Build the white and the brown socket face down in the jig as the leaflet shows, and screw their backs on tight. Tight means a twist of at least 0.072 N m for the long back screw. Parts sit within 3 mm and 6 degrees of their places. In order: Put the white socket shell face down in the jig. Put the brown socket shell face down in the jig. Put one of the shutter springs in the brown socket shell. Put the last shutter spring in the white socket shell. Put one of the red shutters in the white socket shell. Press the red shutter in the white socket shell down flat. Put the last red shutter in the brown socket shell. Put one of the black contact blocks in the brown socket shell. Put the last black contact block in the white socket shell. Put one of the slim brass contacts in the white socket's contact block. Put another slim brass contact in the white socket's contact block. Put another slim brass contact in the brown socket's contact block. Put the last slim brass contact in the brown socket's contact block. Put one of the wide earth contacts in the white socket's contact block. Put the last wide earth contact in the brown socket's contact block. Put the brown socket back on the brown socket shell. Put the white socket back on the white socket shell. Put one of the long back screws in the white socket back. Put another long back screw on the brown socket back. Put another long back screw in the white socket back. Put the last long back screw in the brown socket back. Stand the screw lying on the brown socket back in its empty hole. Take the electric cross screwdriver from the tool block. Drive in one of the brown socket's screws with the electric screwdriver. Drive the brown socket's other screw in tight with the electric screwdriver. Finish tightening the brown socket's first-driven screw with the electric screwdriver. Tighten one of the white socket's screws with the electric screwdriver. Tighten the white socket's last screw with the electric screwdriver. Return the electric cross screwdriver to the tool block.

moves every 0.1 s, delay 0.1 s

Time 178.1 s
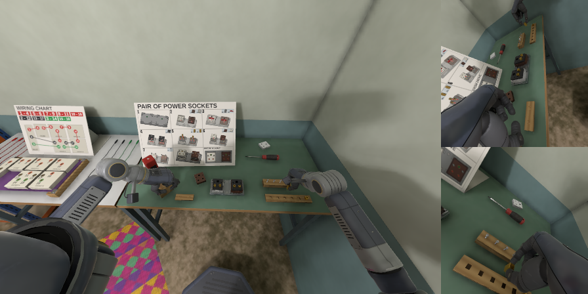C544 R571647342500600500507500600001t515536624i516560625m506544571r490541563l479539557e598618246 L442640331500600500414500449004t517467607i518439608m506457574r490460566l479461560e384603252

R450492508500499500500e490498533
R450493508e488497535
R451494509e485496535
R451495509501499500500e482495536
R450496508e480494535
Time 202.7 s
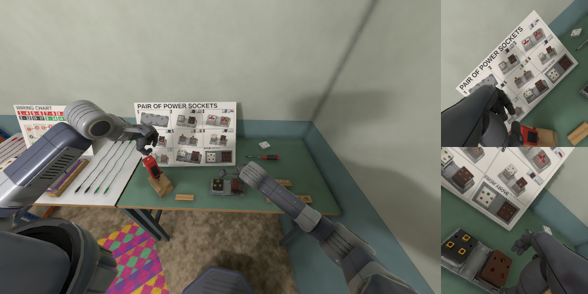C544 R521649350500600501505499600068t515505625i524588625m507588625r490540565l479539559e580617276 L434599348500600501484501401004t517467607i518439608m506457574r490460566l479461560e376577272

R535484476499505500500 L537520473
R535486476499506500500 L536521473e506506513
R531489478499505500500 L535523474
R526492482499504500500 L535523474
R517495488 L532521476
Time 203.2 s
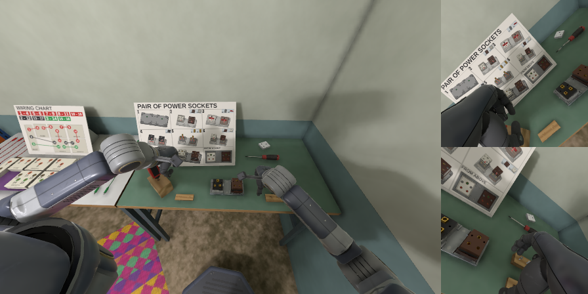C544 R538641338500600500515500599068t515505625i524588625m507588625r490540566l478539559e587620264 L454611334500600501484501401004t517467607i518439608m506457574r490460566l479461560e378581278

L526517481
R501499498500501500500 L516511487
L507505494
R500500499
hold
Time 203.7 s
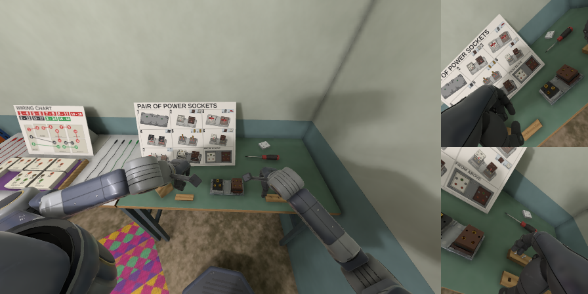C544 R541640336499600500517500599068t515505625i524588625m507588625r490540566l478539559e588621260 L463618327500600501484501401004t517467607i518439608m506457574r490460566l479461560e384586286

hold
L500499499 B502500500
B510501500
B520503500
B530504500
L500502503499500500500 B539505500
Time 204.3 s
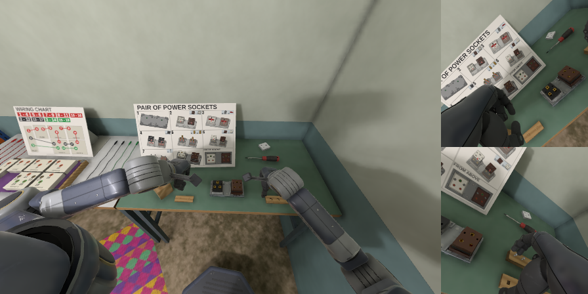C544 R541640337500600500517500599068t515505625i524588625m507588625r490540566l478539559e588621262 L463617328500600501484501401004t517467607i518439608m506457574r490460566l479461560e384587288

L500501502 B546506500
B551507499
B553507499
B554507500
B552507500
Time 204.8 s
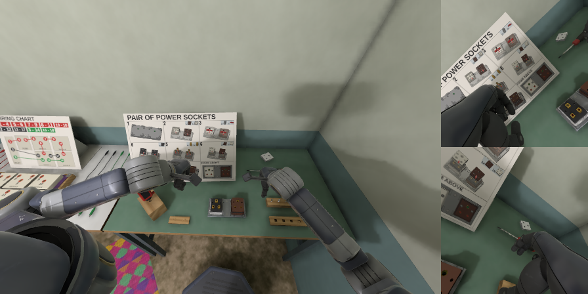C544 R541640337500600500517500599068t515505625i524588625m507588625r490540566l478539559e588621260 L463618327500600500484500401004t517467607i518439608m506457574r490460566l479461560e384586286

B548507500
B542506500
B535505500
B525503500
B515502500
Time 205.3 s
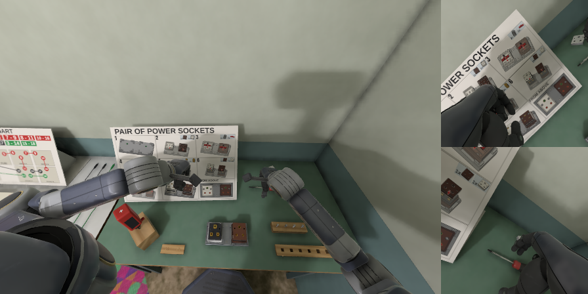C544 R541640336500600500517500599068t515505625i524588625m507588625r490540566l478539559e588621258 L463618326500600500484500401004t517467607i518439608m506457574r490460566l479461560e384586285

hold
hold
hold
hold
hold
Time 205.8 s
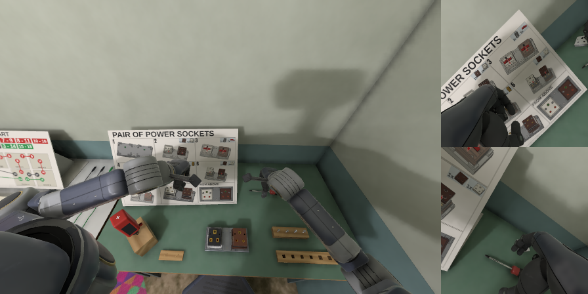C544 R541640336500600500517500599068t515505625i524588625m507588625r490540566l478539559e588621260 L463617326500600500484500401004t517467607i518439608m506457574r490460566l479461560e383586286

hold
hold
hold
hold
hold
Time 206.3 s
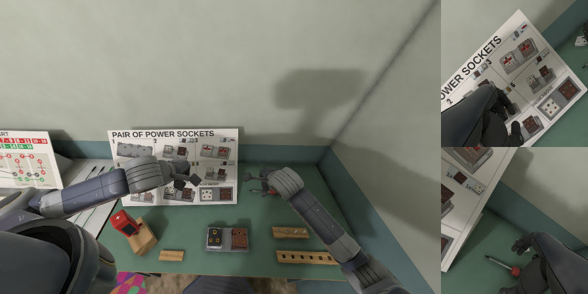C544 R541640336500600500517500599068t515505625i524588625m507588625r490540566l478539559e588621260 L463618327500600500484500401004t517467607i518439608m506457574r490460566l479461560e384586286

R508502511500495500500
R516505523500489500500
R523507530500485500500
R525509533500483500500
R526510535501483500500e516483509
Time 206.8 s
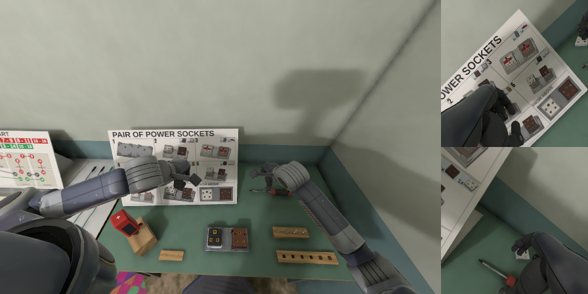C544 R547642345500600499503501600068t515505625i524588625m507588625r490540566l478539559e592618261 L463618327500600500484500401004t517467607i518439608m506457574r490460566l479461560e384586286

R526511535501483500500e514481513
R527513537501483500500e510481517
R527515538501483501500
R525519535501484501500
R521522529502486500500
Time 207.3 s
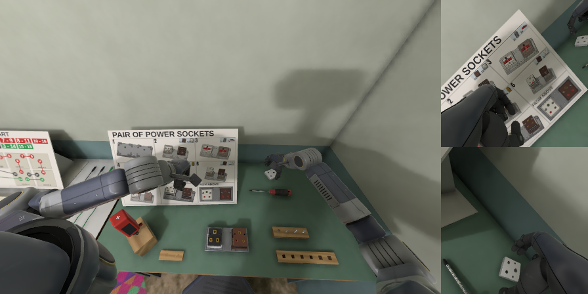C544 R561650365500600499471501596068t515505625i524588625m507588625r490540566l478539559e598608269 L463618327500600500484500401004t517467607i518439608m506457574r490460566l479461560e383586286

R512525517502492500500
R505525506501497500500
R501516500
hold
hold
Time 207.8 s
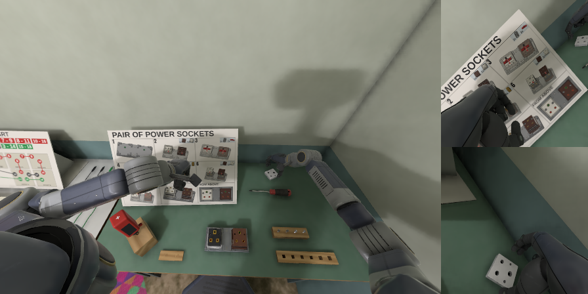C544 R567662373500600500458500591068t515505625i524588625m507588625r490540566l478539559e594607275 L463618326500600500484500401004t517467607i518439608m506457574r490460566l479461560e383586286

hold
R500507500
R500514501500501499500
R499516500
R499515499
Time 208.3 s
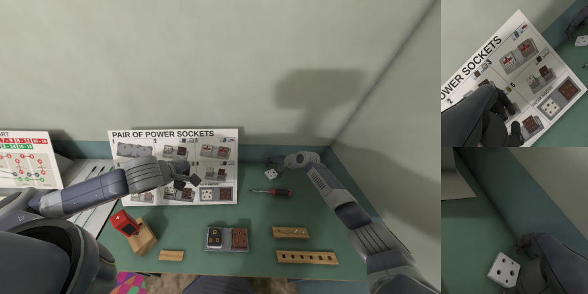C544 R567665374500600500459500591068t515505625i524588625m507588625r490540566l478539559e593608275 L463618326500600500484500401004t517467607i518439608m506457574r490460566l479461560e383586286

R500509499
hold
hold
Rt500503500i500496500m500496500
Rt500511500i500488500m500488500
Rt500511500i500488500m500488500
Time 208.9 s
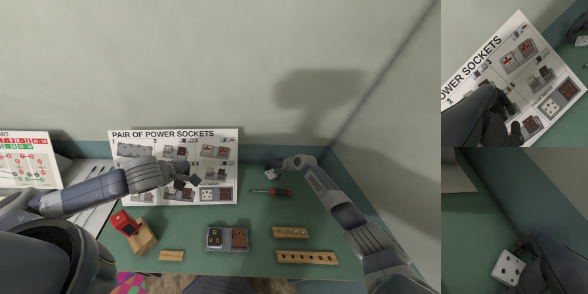C544 R567669374501600500459500591067t515506625i524587625m506588625r490540566l478539559e592609275 L463618326500600500484500401004t517467607i518439608m506457574r490460566l479461560e383586286

Rt500510500i500488500m500488500
Rt500505500i500498500m500494500
Rt500503499m500499499
Rt501510498i499497499m500498498r500500498l500500498
Rt501515498i499493499m500495498r500500497l501500497
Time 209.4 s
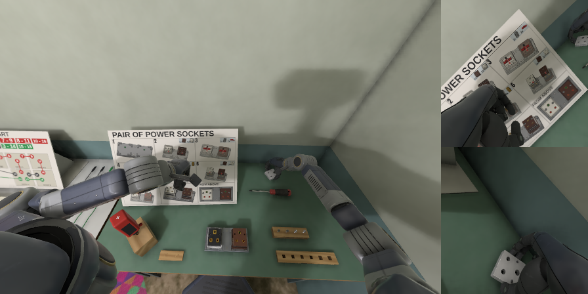C544 R567669374501600500459500591048t515513625i524576626m507576626r490540566l478539559e592609275 L463618326500600500484500401004t517467607i518439608m506457574r490460566l479461560e383586286

Rt501513499
Rt501515498i500491498m499491498r500500497l501501498
Rr500500497l501500498
Ri499491499l500500498
Ri499492499r500501497l500500498
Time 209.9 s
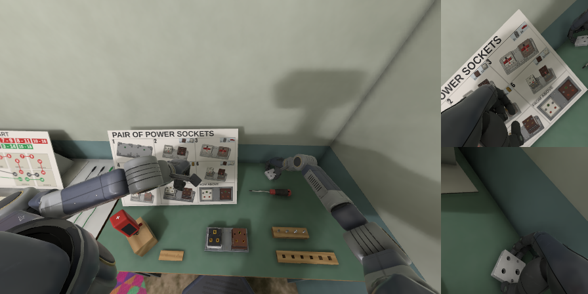C544 R567669374501600500459500591046t515515624i524576625m506576625r490540561l479540555e592609275 L463618326500600500484500401004t517467607i518439608m506457574r490460566l479461560e383586286

hold
Rt500515498r500501497l500501498
hold
R499499499
Rr500501499l500501499
hold
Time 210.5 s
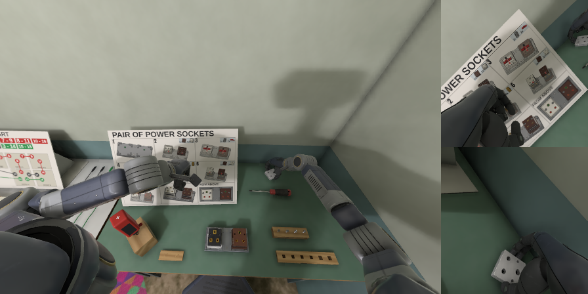C544 R567669374501600500459500591046t515514624i523576625m506576625r490541557l478541552e592609275 L463618326500600500484500401004t517467607i518439608m506457574r490460566l479461560e383586286

hold
R500486499e506494501
R499472497e510491500
R493462491500498500500e512491496
R485459483500495500500e512493494
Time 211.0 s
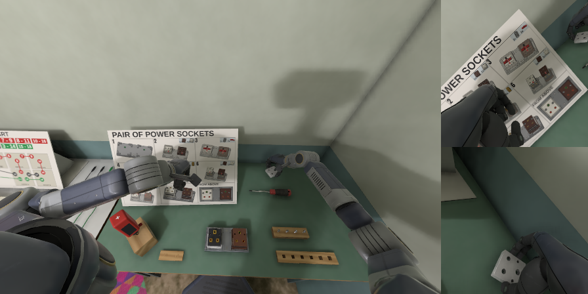C544 R566661373501600500459500591046t515514624i523576625m506576625r490542557l478542551e594608275 L463618326500600500484500401004t517467607i518439608m506457574r490460566l479461560e383586286

R477465474500490500500e510497491
R470473468500486500500e507500490
R466478465499485501500e505502490
R465480464499485501500e504502492
R465482463499485500500e503502494
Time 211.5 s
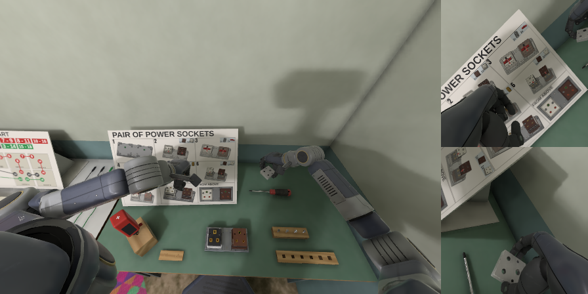C544 R553646360501600501442500582046t515514624i523576625m506576625r490542557l478542551e599607269 L463618327500600500484500401004t517467607i518439608m506457574r490460566l479461560e383586286

R465483463499485500500e502501495
R464485462499485501500e500501497
R464487462499485501500e499502499
R464490462500485500500e498502501
R463493461500485500500e496502503
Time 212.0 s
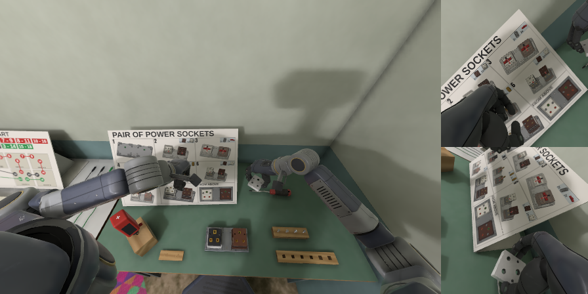C544 R532637338500600501420500561046t515514624i523576625m506576625r490542557l478542551e600608266 L463618327500600500484500401004t517467607i518439608m506457574r490460566l479461560e383586286

R463496461499485500500e494503504
R463499461499484500500e493504505
R463502462500484501500e492505506
R464504462500485501500e490505507
R464506461499485500500
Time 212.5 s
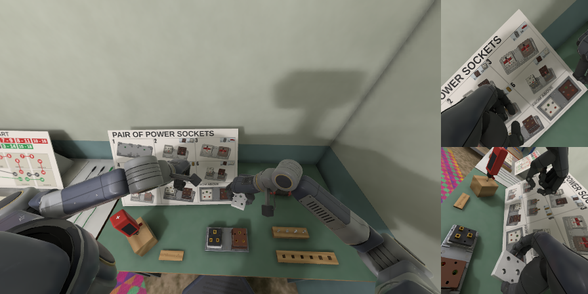C544 R512636317500600501406500535046t515514624i523576625m506576625r490542557l478542551e597610268 L463618327500600500484500401004t517467607i518439608m506457574r490460566l479461560e384586286

R464508462500485500500
R464511463500485500500
R467513465500485501500
R475520472500489501500
R484528482500493500500
